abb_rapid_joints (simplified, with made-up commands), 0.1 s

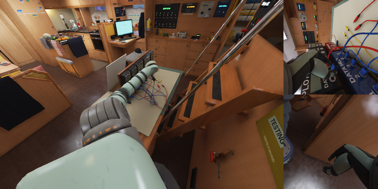R joints -27 31 -24 74 5 2 19, 132 -339 589, 0 0 -100, 99 17 0, 13, tips 13 22 105, 13 57 105, 6 37 62. L joints 16 54 15 78 28 -93 30, 401 722 1022, -37 57 -73, -83 -56 -2, 2, tips 12 -30 104, 13 -51 104, 6 -38 53. Torso joints 332. Base. Head 62 42. Camera 53 75 1468, 32 66 -68, 88 -47 -4
T_ROB_R: MoveAbsJ [-27.0,30.9,-24.4,73.6,4.7,1.6,18.7], v10, fine, tool0;
T_ROB_R: g_MoveTo 12.8;
T_ROB_R: Set_thumb [12.6,21.6,104.6];
T_ROB_R: Set_index [12.8,57.1,105.1];
T_ROB_R: Set_middle [5.7,36.7,61.8];
T_ROB_L: MoveAbsJ [16.4,53.9,15.1,77.8,28.3,-93.1,30.4], v10, fine, tool0;
T_ROB_L: g_MoveTo 2.2;
T_ROB_L: Set_thumb [12.5,-29.7,103.9];
T_ROB_L: Set_index [13.5,-51.0,104.4];
T_ROB_L: Set_middle [5.6,-38.0,52.6];
Set_torso [331.9];
Set_base [0.0,0.0,0.0];
Set_head [62.1,41.9];

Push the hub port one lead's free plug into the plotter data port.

T_ROB_R: Set_thumb [12.5,20.9,104.6];
T_ROB_R: Set_index [12.5,57.3,105.6];
T_ROB_R: Set_middle [5.6,36.7,61.9];
T_ROB_L: MoveAbsJ [16.2,54.3,17.2,77.4,31.7,-92.4,28.6], v100, fine, tool0;
T_ROB_L: g_MoveTo 0.0;
T_ROB_L: Set_thumb [13.4,-36.0,102.0];
T_ROB_L: Set_index [14.3,-45.2,102.7];
T_ROB_L: Set_middle [5.6,-38.1,52.7];
